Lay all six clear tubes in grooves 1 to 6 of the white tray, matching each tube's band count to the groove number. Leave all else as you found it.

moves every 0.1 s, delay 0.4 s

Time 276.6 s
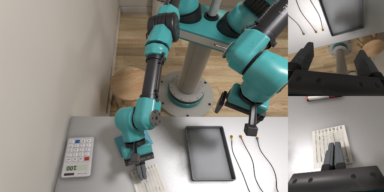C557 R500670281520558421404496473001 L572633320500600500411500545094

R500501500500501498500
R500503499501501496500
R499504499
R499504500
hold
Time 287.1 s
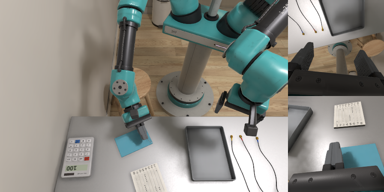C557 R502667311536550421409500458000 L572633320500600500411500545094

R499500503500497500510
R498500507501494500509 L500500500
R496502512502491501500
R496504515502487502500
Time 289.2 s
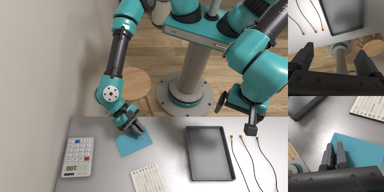C557 R499672321565557450438500421008 L572633320500600500411500545094

hold
R500501500500500500500
hold
hold
hold
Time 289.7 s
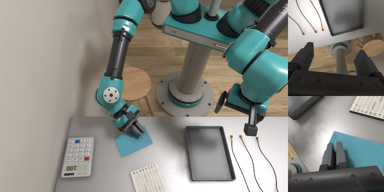C557 R499674321564558450438500421002 L572633320500600500411500545094

R501497497500501500500
R502494493500503500500
R502492487500506500500
R503493481500508500500
R505494475500510500500
R506496469500513500500
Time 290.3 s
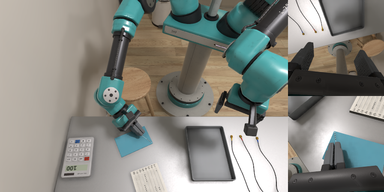C557 R499673321564557449438500421001 L572633320500600500411500545094

R506497464500515500500
R507497460500517500500
R506497459499518501500
R507497459499518501500
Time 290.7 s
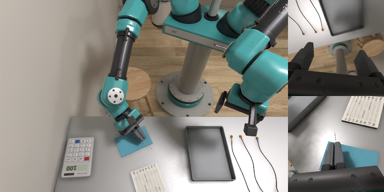C557 R500670313558557443430500429001 L572633320500600500411500545094

R507500462499517500500
R505504468499514500500
R503506478500510500500
R502506488500506500500
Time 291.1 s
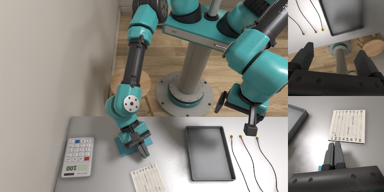C557 R503669296543558430415500448001 L572633320500600500411500545094

hold
hold
hold
R500503500
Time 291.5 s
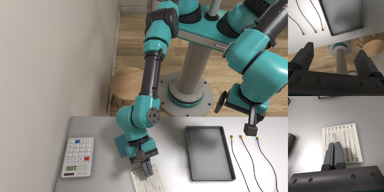C557 R505670283528558423406500466001 L572633320500600500411500545094

R500505499
R500505500
R500502500
hold
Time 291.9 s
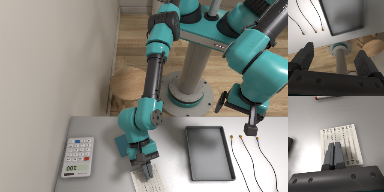C557 R505671282527557422405500468001 L572633320500600500411500545094

hold
R500500500500500500540
R500500500500500500540
R500500500500500500540
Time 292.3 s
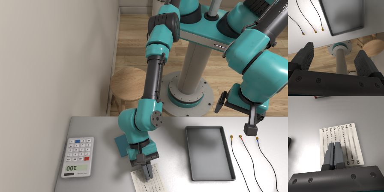C557 R505672282527557422405500468001 L572633320500600500411500545094

R500500500500500500540
R500500500500500500540
R500500500500500500540
R500500500500500500540
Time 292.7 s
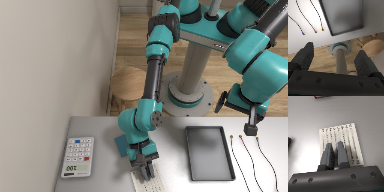C557 R505672282527557422405500468016 L572633320500600500411500545094

R500500500500500500540
R500500500500500500533
hold
hold
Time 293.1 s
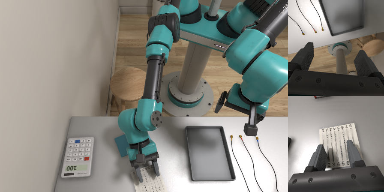C557 R505672282527557422405500468052 L572633320500600500411500545094

hold
hold
hold
R500498501
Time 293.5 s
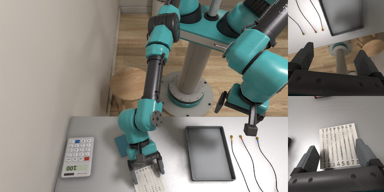C557 R505672282527557422405500468088 L572633320500600500411500545094

R499493504
R498487507
R497481513
R497479518
R496477520
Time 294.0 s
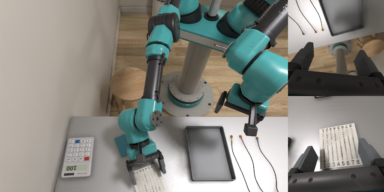C557 R505672282527557422405500468094 L572633320500600500411500545094

R496481520
R497489514
R498495506
R500499501
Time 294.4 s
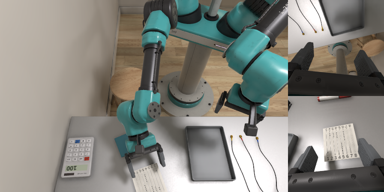C557 R504665287526557422405500468094 L572633320500600500411500545094

hold
hold
hold
hold
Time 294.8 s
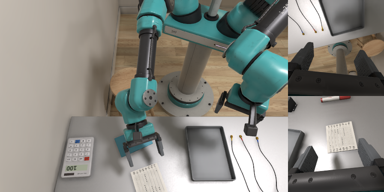C557 R503659293526557422405500468094 L572633320500600500411500545094

hold
hold
hold
hold
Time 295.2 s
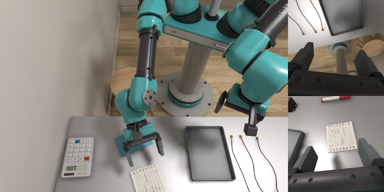C557 R503659293526557422405500468094 L572633320500600500411500545094

hold
hold
hold
hold
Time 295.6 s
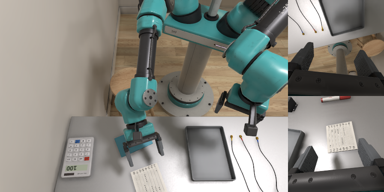C557 R503659293527557422405500468094 L572633320500600500411500545094

done
